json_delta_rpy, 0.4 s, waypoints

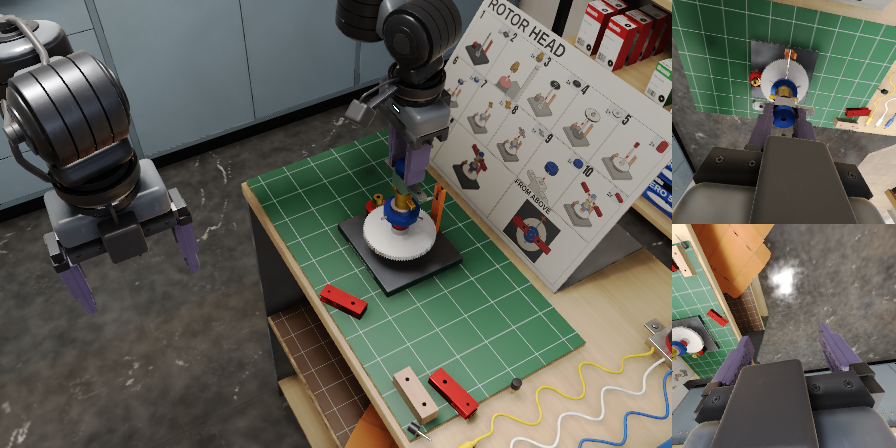R 313 -168 1127, 0 0 -100, 0 -100 0, 94. L 233 210 1040, 0 0 -100, 100 -4 0, 31. Base. Camera 728 -167 1619, -58 31 -75, 48 88 0

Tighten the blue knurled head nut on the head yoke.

{"right": {"position": {"x": 0.4, "y": 0.0, "z": 0.2}}, "left": {"position": {"x": 1.2, "y": 0.4, "z": -0.1}, "rotation": {"roll": -0.1, "pitch": 0.0, "yaw": -46.2}, "grip": 0.23}, "base": {"forward": 0.0, "left": 0.2, "turn_left": 0.0}}
